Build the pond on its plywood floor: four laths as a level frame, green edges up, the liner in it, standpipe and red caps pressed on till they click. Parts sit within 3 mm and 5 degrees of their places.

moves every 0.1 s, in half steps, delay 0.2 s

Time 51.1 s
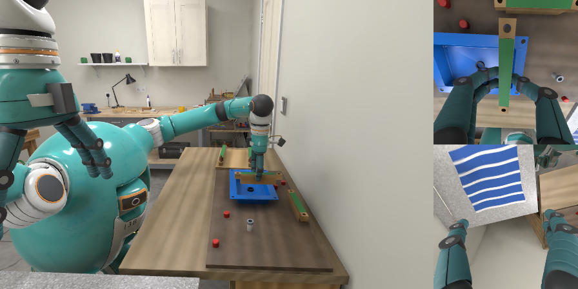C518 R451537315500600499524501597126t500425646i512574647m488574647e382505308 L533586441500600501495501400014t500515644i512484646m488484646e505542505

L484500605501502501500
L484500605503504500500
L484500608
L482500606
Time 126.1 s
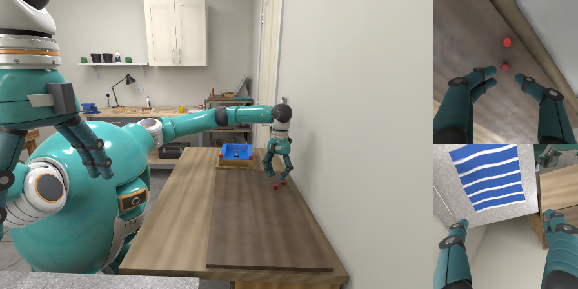C518 R451537315500600499524501597126t500425646i512574647m488574647e382505308 L557597456500600500568500426031t500525646i512476647m488476646e505550509

hold
hold
L501516501
L503530503
L504538501
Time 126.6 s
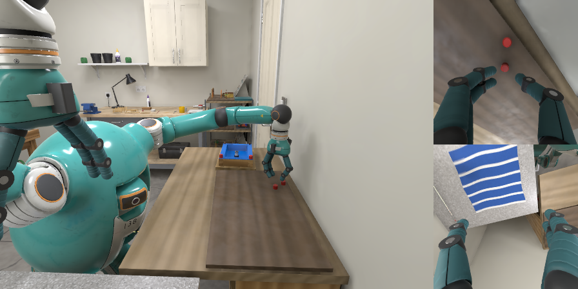C518 R451537315500600499524501597126t500425646i512574647m488574647e382505308 L557597456500600500567500426031t500525646i512476647m488476646e505551509

L503536500
L500532500
L500524500
L500514500
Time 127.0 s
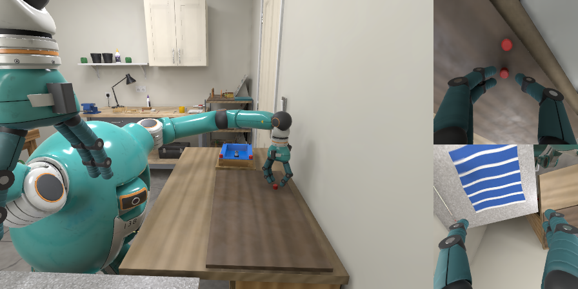C518 R451537315500600499524501597126t500425646i512574647m488574647e382505308 L558605456500600500567500426031t500525646i512476647m488476646e505554509

hold
hold
Lt500495500i500504500m500504500
Lt500488500i500512500m500511500
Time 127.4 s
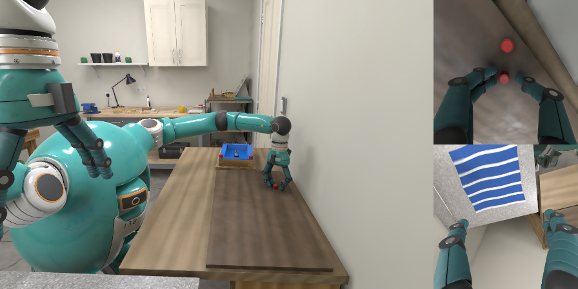C518 R451537315500600499524501597126t500425646i512574647m488574647e382505308 L557608456500600500567500426031t500525646i512476647m488476646e505555509

Lt500488500i500512500m500511500
Lt500495498i500503499m500503499
Lt500487494i500510496m500510496
Lt500480490i500516493m500516494
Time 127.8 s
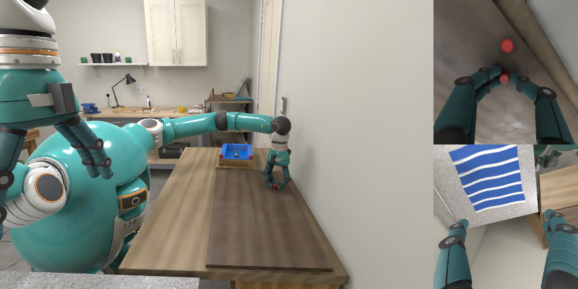C518 R451537315500600499524501597126t500425646i512574647m488574647e382505308 L558608456500600500567500426011t500514645i512486647m488485646e505555509

Lt500479490i500517493m500518493
hold
Li500514494m500517493
hold
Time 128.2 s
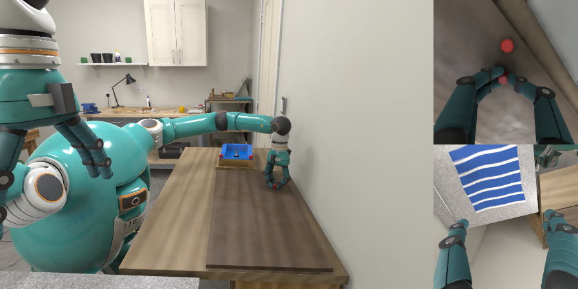C518 R451537315500600499524501597126t500425646i512574647m488574647e382505308 L558608456500600500567500426006t500510643i512489645m488487646e505555509

hold
L500474500e499482499
L500448506
L496430527
L490430552
L486442579501500501500
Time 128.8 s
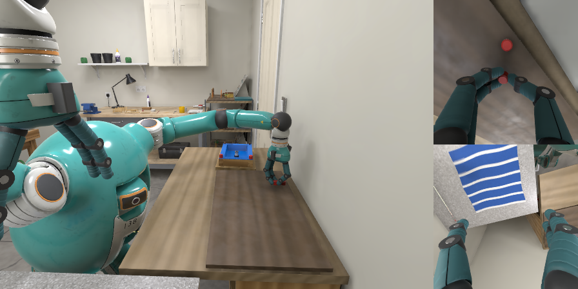C518 R451537315500600499524501597126t500425646i512574647m488574647e382505308 L557599459500600500567500426006t500510643i512489645m488487646e504550511

L485468598
L484488608
L484496608501500501500
L484500608
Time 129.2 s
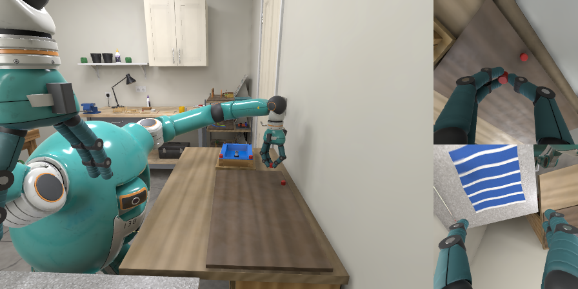C518 R451537315500600499524501597126t500425646i512574647m488574647e382505308 L555590475500600501568501426006t500510643i512489645m488487646e496546522

L484500608503500503500
L484500608t500482491m500518492
L484500605
L484502608
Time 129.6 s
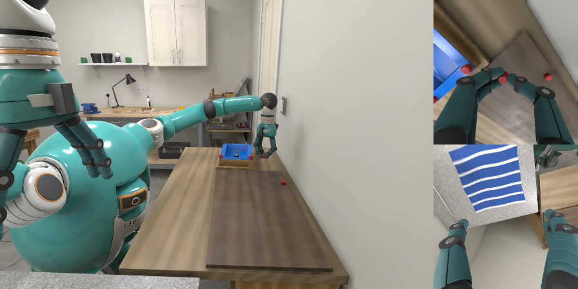C518 R451537315500600499524501597126t500425646i512574647m488574647e382505307 L551590499498600502567503426005t500510643i512489645m488487646e486545533

L484500608503500500500
L484500608
L484500608
L484502605501500501500
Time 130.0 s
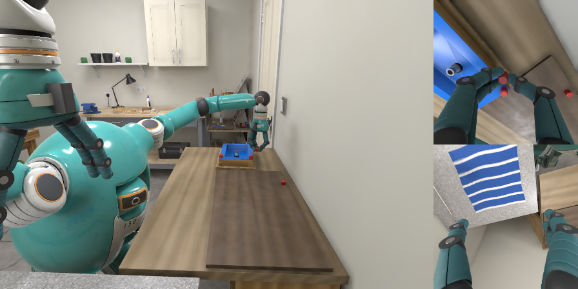C518 R451537315500600499524501597126t500425646i512574647m488574647e382505308 L547590525498600503568503426005t500511643i512489645m488487646e476543540

L482500606
L485500600503500500500
L486500593
L489502571
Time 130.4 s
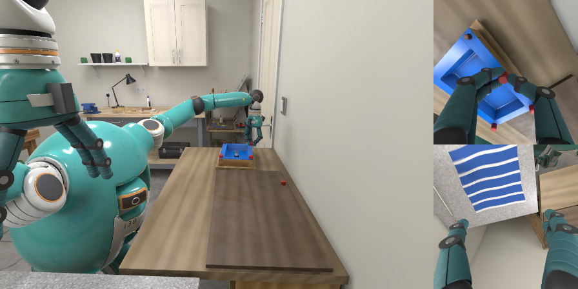C518 R451537315500600499524501597126t500425646i512574647m488574647e382505308 L544590545497600503568504426005t500511643i512489645m488487646e471542543

L492500545501500501500
L497500523
hold
hold
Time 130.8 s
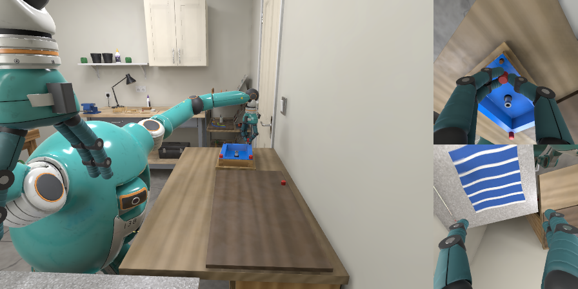C518 R451537315500600499524501597126t500425646i512574647m488574647e382505308 L542590559497600504567505426005t500511643i512489645m488487646e471542543

hold
hold
hold
L503502503
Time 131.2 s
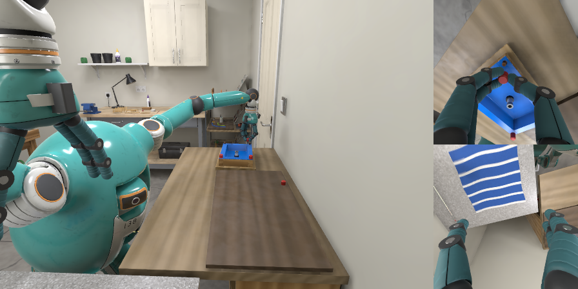C518 R451537315500600499524501597126t500425646i512574647m488574647e382505308 L542590559497600504567505426005t500511643i512489645m488487646e471542543

L504504504501500501500
L507506504
L509506506501500501500
L507504507501498501500
L506504506
